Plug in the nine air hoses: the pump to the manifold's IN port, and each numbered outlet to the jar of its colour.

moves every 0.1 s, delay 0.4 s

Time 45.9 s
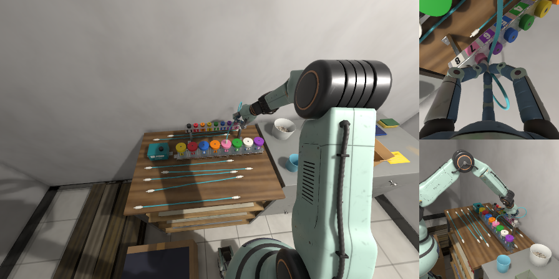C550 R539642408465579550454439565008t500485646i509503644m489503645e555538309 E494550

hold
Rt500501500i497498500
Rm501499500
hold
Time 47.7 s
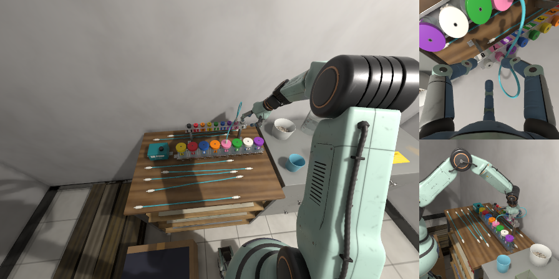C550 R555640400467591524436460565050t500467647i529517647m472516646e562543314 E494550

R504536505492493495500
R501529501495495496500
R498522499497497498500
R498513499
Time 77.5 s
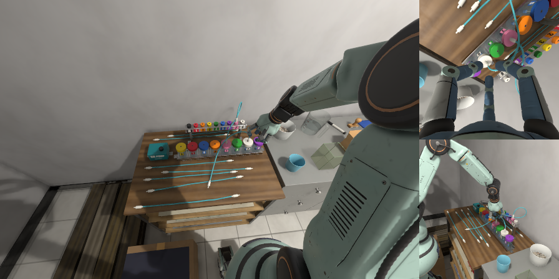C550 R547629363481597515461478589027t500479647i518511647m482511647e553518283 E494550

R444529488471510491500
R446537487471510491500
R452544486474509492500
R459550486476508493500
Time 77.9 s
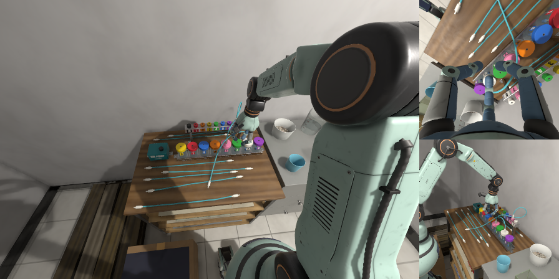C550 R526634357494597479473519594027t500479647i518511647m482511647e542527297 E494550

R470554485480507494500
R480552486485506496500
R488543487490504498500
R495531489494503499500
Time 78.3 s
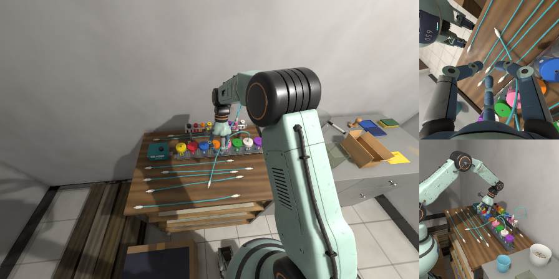C550 R507650351501584445489554583027t500479647i518511647m482511647e527553318 E494550

R499515494
R500505498
hold
R500500500500500500500
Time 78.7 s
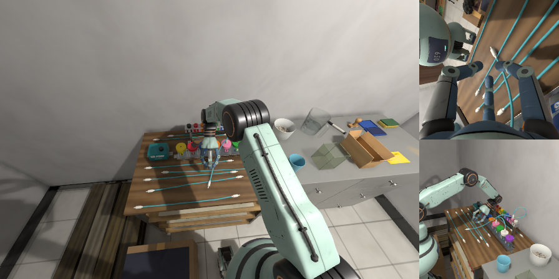C550 R499670344502570429498571570027t500479647i518511647m482511647e522573325 E494550

hold
R500501500500501500500t500501500i499499500m501499500
R501503497501507500500t500508497i490494496m510494496
R501506493502514500500t500501499i498499499m502499499
R502509488503521500500t500510496i488493494m512493494
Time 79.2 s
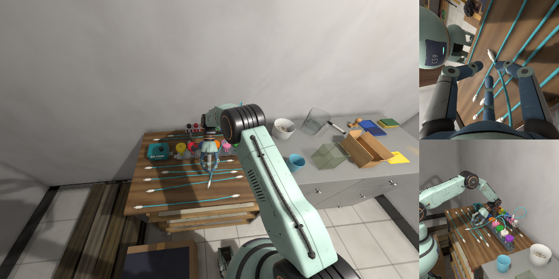C550 R498673343501569428499572569027t500479647i518511647m482511647e522573325 E494550

R502512485503526500500t500498502i503502502m497502502
R501515485503524500500i504502502
R501517486502520500500
R500517489501513500500
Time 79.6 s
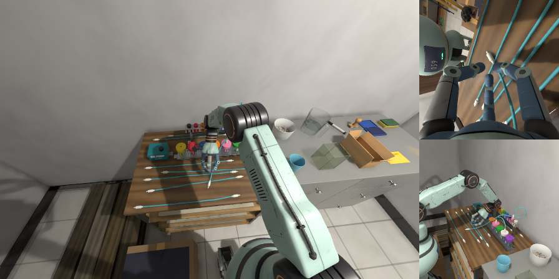C550 R498675340487571431513570570014t500484645i512507644m488507644e526569325 E494550

R500517492501507500500
R500513495
R499508497
R499505498500500500500
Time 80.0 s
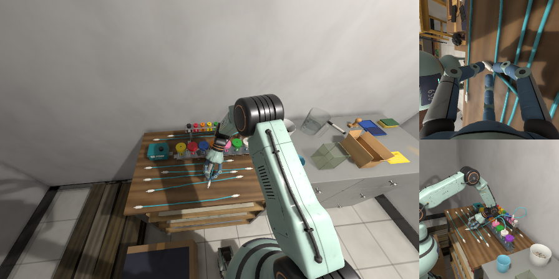C550 R498683334467573440534568565021t500482647i515509646m484509647e531564325 E494550

Rm498504502
Ri501504502m497505502
Rm497506503
Rt500499500i502505502m495507503
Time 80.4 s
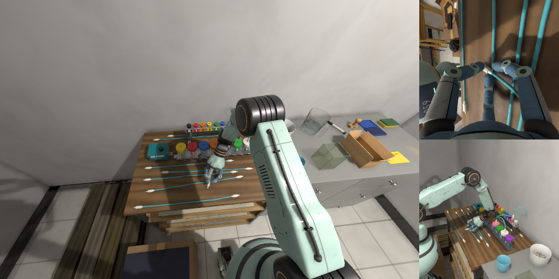C550 R498686333466574442535567565019t500481647i516507646m485506645e531566325 E494550

R498501498i502506502m495508503
R498499498499502501500i503507502m494509503
R499497498498506501500
R500497498498509501500
R500501498498509502500i503503501m495505502
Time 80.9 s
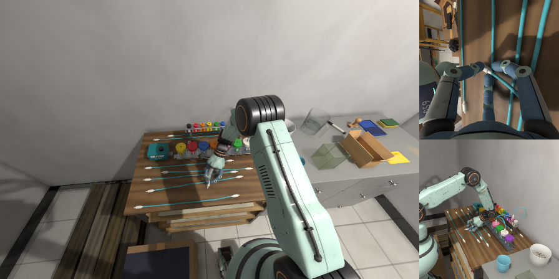C550 R498685333466574442536567565020t500481647i515508646m485507646e531565325 E494550

R501505499498508502500i502501500m496503501
R501507499m497503501
R499507499499501500500i501502501
hold
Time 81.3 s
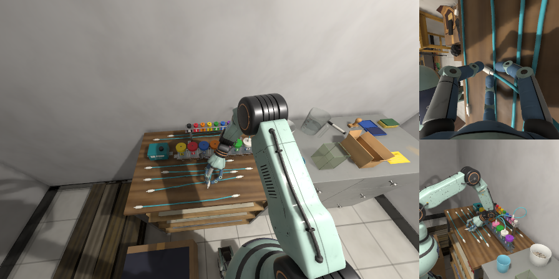C550 R498684333459572444542569559026t500480647i518512647m482512647e534564325 E494550

hold
R499504498500500500500i501506502
Rm497508503
Rt500504500i490497501m510497501
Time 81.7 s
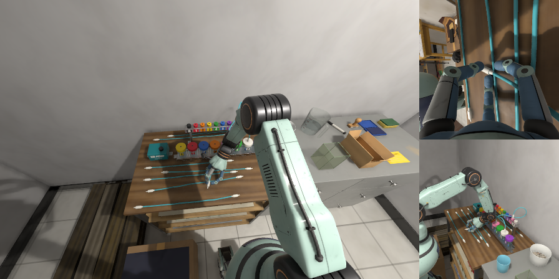C550 R498686333456571445544571556023t500480647i518508646m482508646e535565326 E494550

Ri479491491m520491492
Ri482492491m518492492
Ri485494492m514494493
Rt500503499i485495493m514496494
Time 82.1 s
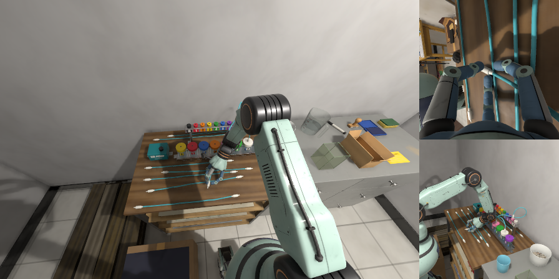C550 R498686333456571445544570556020t500481647i516507646m484507646e535565326 E494550

Rt500505498i484495492m515495493
Rt500506497i483495491m516495492
Rt500508497i482494491m517494492
Rt500509496
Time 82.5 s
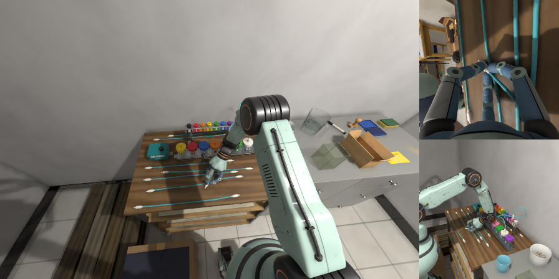C550 R498686332456571445544571556009t500483647i509502645m490502645e535566326 E494550

hold
hold
R500494501501500500500
R502485503503499500500
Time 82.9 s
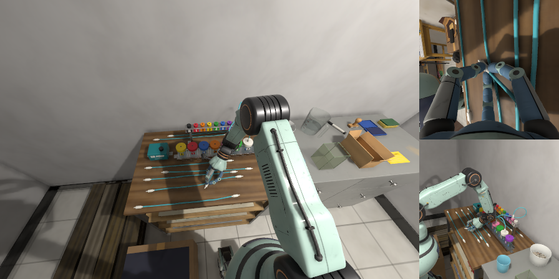C550 R498686332456571445544571556007t500484647i509501646m491501646e535566326 E494550

R506476505507498501500
R511469508513497501500
R519466512520494502500
R525466516525492503500t500495502
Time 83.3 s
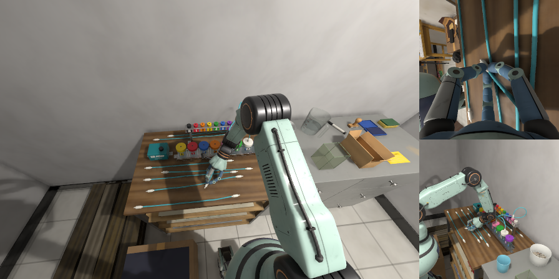C550 R499682333456573447543569559006t500486646i509501646m491501646e535562324 E494550

R528467521527490502500t500491504
R530467526528488501500t500488504
R530468529527486501500t500490503m518495491
R530468531525484500500t500498501i482498491
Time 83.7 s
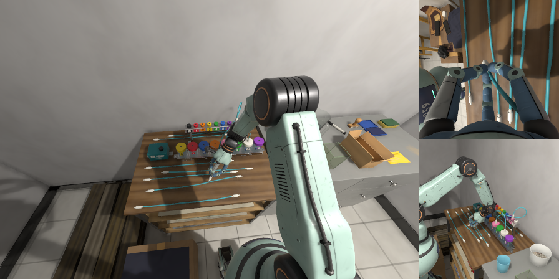C550 R506669339457583465536551578005t500488645i509500646m491500646e541544314 E494550

R529468533524484499500t500505499
R528469534523484498500
R528470534523483497500
R528468535524483497500
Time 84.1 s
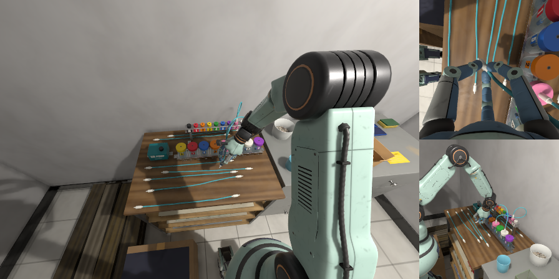C550 R519655353460591493516515598012t500476649i509498646m491498646e548530302 E494550

R528468533524484496500
R528468533524485495500
R528468533523486494500
R527470533522486493500
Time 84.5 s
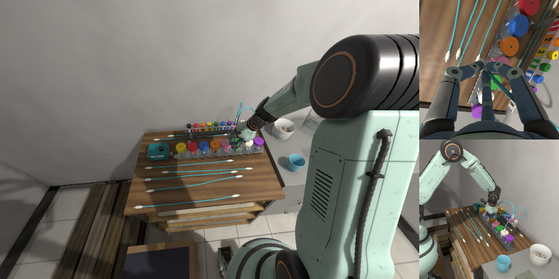C550 R532641369461591516491479597010t500480649i509498646m491498646e553525295 E494550

R523477532520488492500
R518488531517490493500
R511502530512493495500
R504513527507496498500
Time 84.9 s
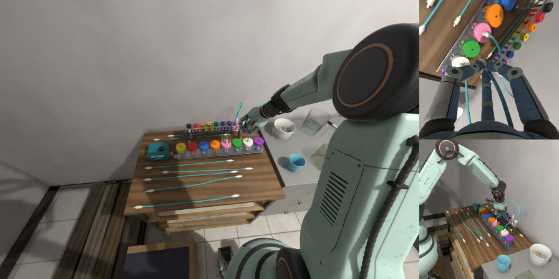C550 R546625386463584540465447577010t500480649i509498646m491498646e556522290 E494550

R500519524503498499500
R499520521
R498519518501500500500
R498516515
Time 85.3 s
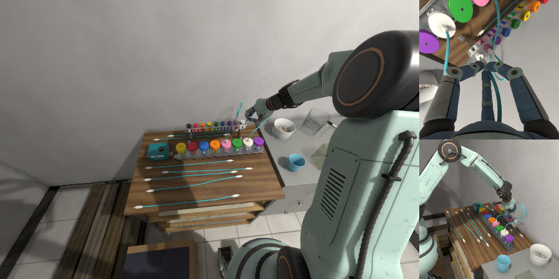C550 R550626397464579549455439565010t500480649i509498646m491498646e559526296 E494550

R499512511
R500509507
R500504503t500506498
R500501501t500509496
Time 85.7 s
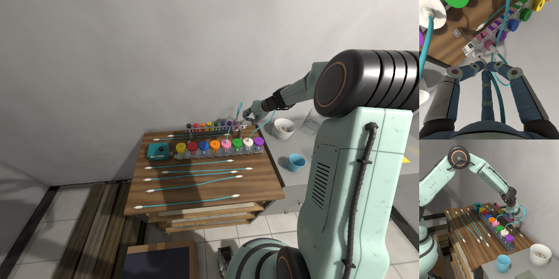C550 R549634405464579550454439564010t500480649i509498646m491498646e560533305 E494550

Rt500512494
Rt500512493
Rt500511493
R498500502498500499500t500505497i481497490m517494490
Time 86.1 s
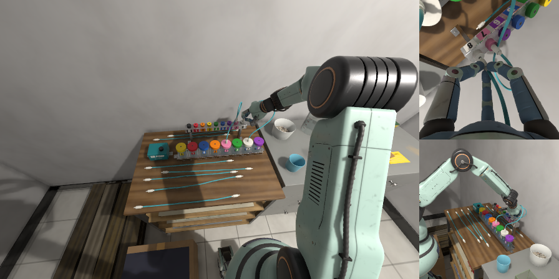C550 R549637407464579550454438564007t500484647i509499646m491499646e560535307 E494550

R497501505496500497500
R497501506496500496500
R497501505496500497500
R498502504
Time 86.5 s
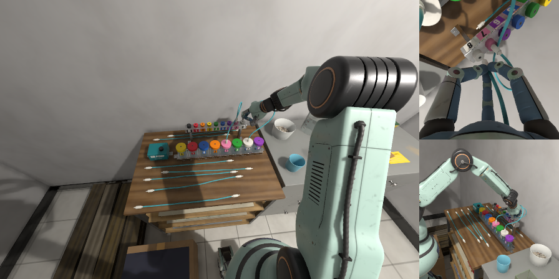C550 R549637408464580549454439565004t500489644i509500647m491500647e559536307 E494550

R500503503
R500502502
R500502502
R500502502
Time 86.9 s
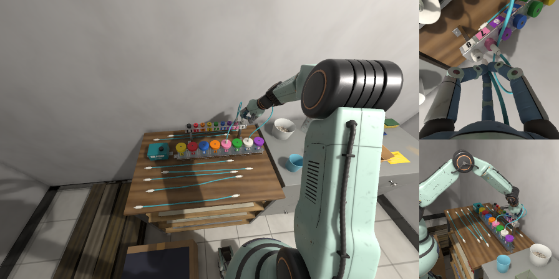C550 R548638410468584545451445568004t500489644i509499647m491500647e558538309 E494550

R500503501
R500503500
R500504500
R500505500
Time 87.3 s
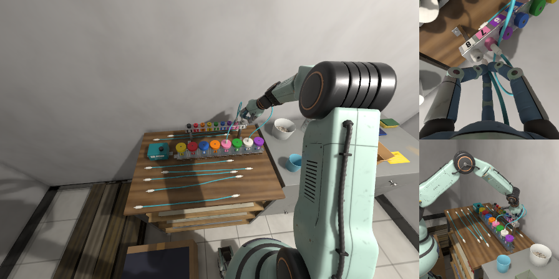C550 R548638411468583545451445568004t500489644i509499647m491500647e558539310 E494550

R500506500
hold
R499506500
hold
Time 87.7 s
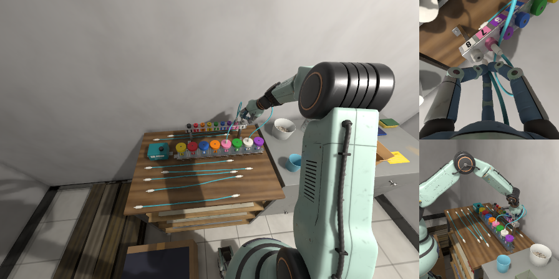C550 R548639411468583545451445567003t500489644i509500647m492500647e558539311 E494550

hold
R499502502
R499499501
R499494500
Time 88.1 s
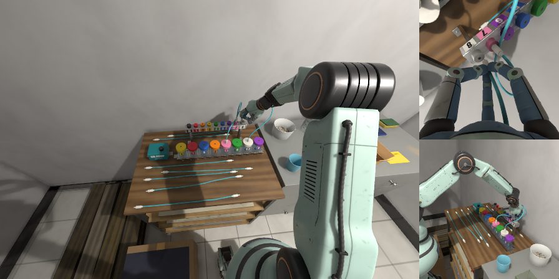C550 R548639411468583545451445567003t500489643i509500647m492500647e558539311 E494550

R500490498
R500489496
R500491496
R500495498
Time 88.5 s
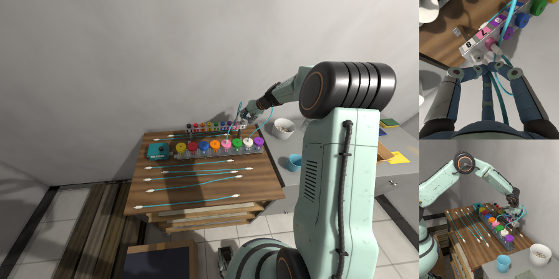C550 R548638410468583545451445568004t500489644i509500647m491500647e558538309 E494550

R500498500
hold
hold
R500503500496500497500
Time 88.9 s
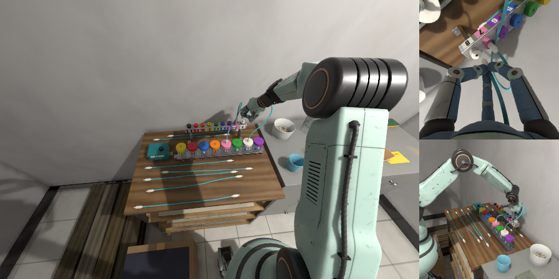C550 R548634409468583545451445568004t500489644i509500647m491500647e558536308 E494550

R501506501492500494500
R501508502491500494500
R501507501492500494500
R501505501495500496500
R500504502
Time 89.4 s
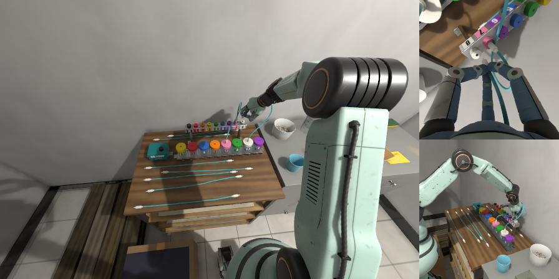C550 R548635409470586541450449570004t500489644i509500647m491500647e557537309 E494550

R500503502
R500502502
R500502502
R500503501
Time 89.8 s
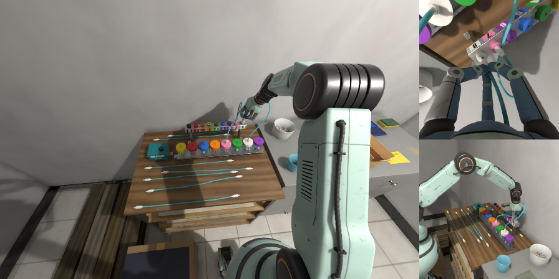C550 R548637410476591533446460574004t500489644i509500647m491500647e556541312 E494550

hold
R500504500t500493504
R500505500t500489506
R500506500t500486508
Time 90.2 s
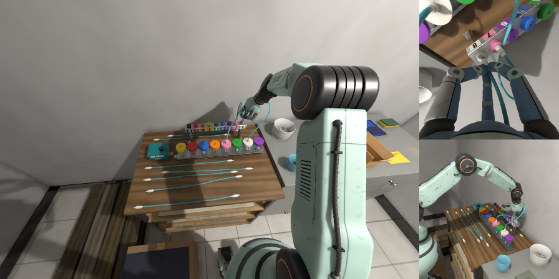C550 R548638411476591533446460574003t500489644i509500647m491500647e556541313 E494550

Rt500484508m518494490
Rt500494503
Rt500505497i481499491m518495491
hold
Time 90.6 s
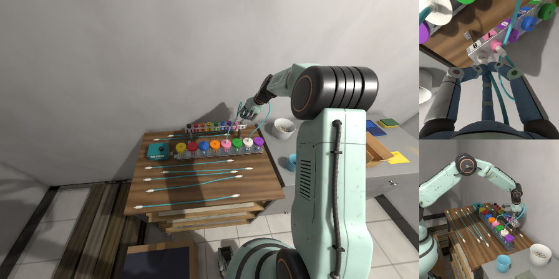C550 R549639411476591533446459574009t500481649i509499646m491499646e556542313 E494550

R499505500
R498508501
R498511502
R499512501
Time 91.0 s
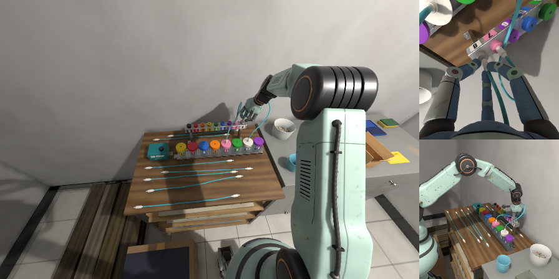C550 R549639411476591533446459574011t500478650i509498646m492499646e556542313 E494550

R500515499
R501517499
R501517499t500504498
R500514498
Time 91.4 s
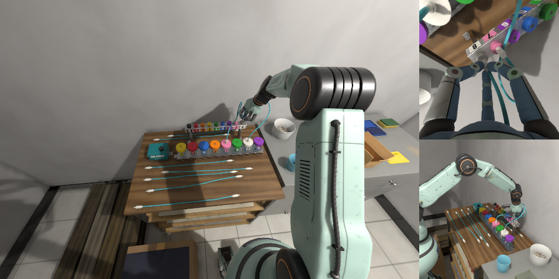C550 R548640411476591533447459574009t500481648i510499646m492499646e556542314 E494550

R500515498
R501514498
R501514498
R501514498
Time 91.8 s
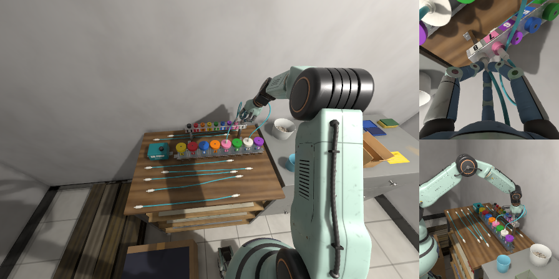C550 R549642411476591534447458574008t500483647i510500647m492501647e556543314 E494550

hold
hold
R500512499
R499508500
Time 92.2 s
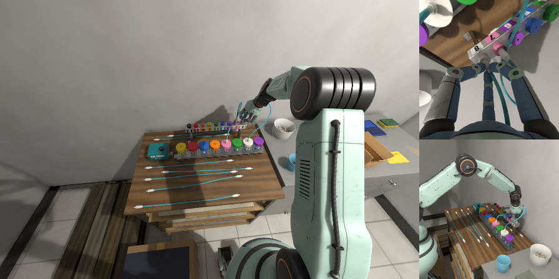C550 R549642411476591534447458574007t500485646i510503647m492503647e557542314 E494550

R498503502
R498500502
R498498502
Ri481498490m518494490
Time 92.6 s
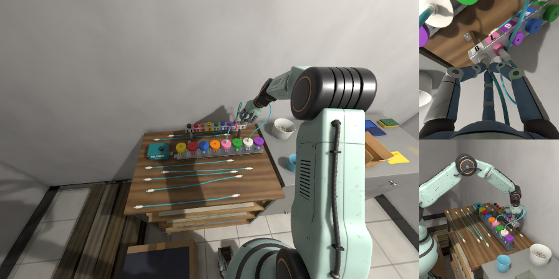C550 R549642410476591534447458574007t500485646i510503647m492503647e557542314 E494550

Rt500501500i481499491
Rt500502500m518496491
Rt500504500
Rt500500499i499505498m502503498
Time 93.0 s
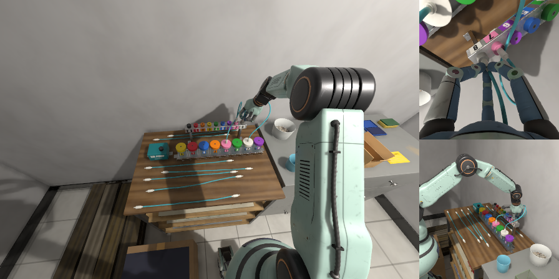C550 R548641411476591533446460574007t500484647i510499647m492499647e556542313 E494550

Rt500494499i512512499m487513499
Rt500493499i513513498m485514498
Ri510511500m488512500
Rt500499500i503505501m497503501
Rm502499501
hold
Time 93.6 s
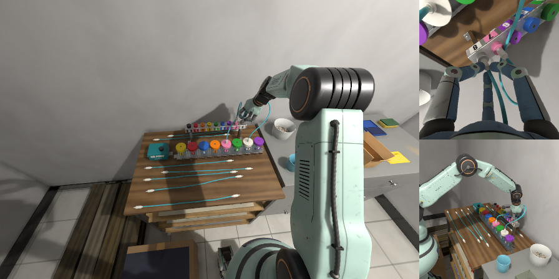C550 R548641411476591533446460574023t500479646i517508645m484509646e556542313 E494550

Ri500501501
Ri500501501
hold
R500499499i499501501
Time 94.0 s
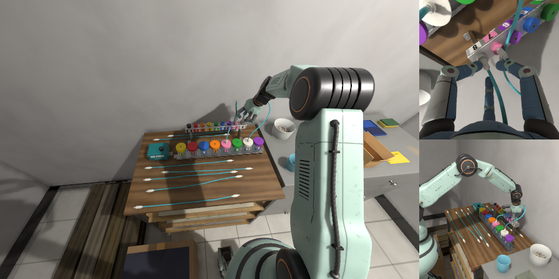C550 R548641411476591533446459574028t500478646i520511646m481511646e556542313 E494550

R502495496
R505489493
R507482487500500499500i500499499
R507477481500499497500
R500478474500496493500
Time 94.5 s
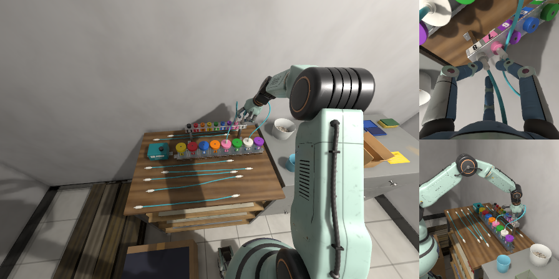C550 R548640410476591533446459574028t500478646i519512647m481511646e556541312 E494550

R491483468499493488500
R481495464497489483500
R476508462494485480500
R479520464490483478500
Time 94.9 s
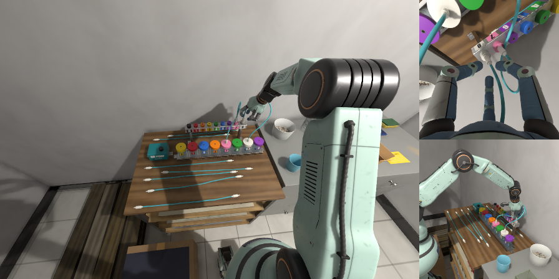C550 R551632404479592533444461573028t500478646i519511646m481511646e555533304 E494550

R485527466487483477500
R491531470485483478500
R495533470485483478500
R496535468485484477500
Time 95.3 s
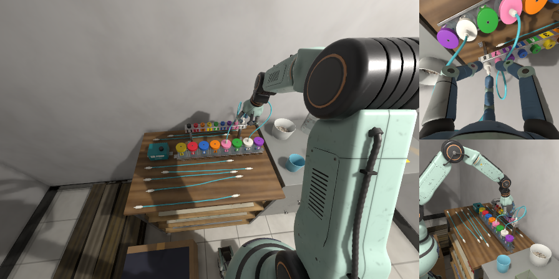C550 R543632388498597526423482562028t500478646i519511646m481511646e547526297 E494550

R496535467486485476500
R496536466487484476500
R496536467488485476500
R498537471490486478500
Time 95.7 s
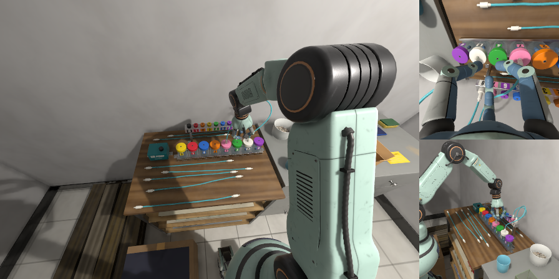C550 R540645373527596508411522539028t500478646i519511646m481511646e537532302 E494550

R501536477492487481500
R505530485494491487500
R506523492496495493500
R504512497
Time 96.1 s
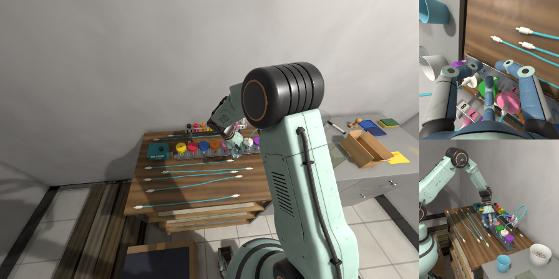C550 R540661358559581501420558511028t500478646i519511646m481511646e524543309 E494550

hold
R500500500500500500500
hold
R501501500
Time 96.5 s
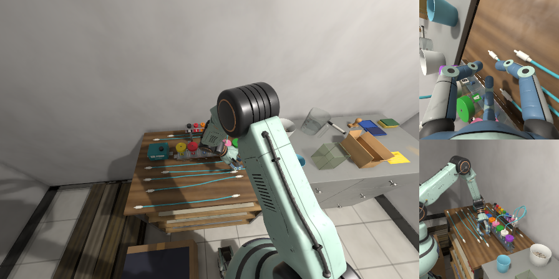C550 R542673352572570503430572497028t500478646i519511646m481511646e518553313 E494550

R507507500t500509497i489494495m511493495
R513513499t500503500i498499500m502498500
R516519499500500499500t500512495i485492493m514491493
R516522500t500498501i503502502m497502502
R513521500t500496502
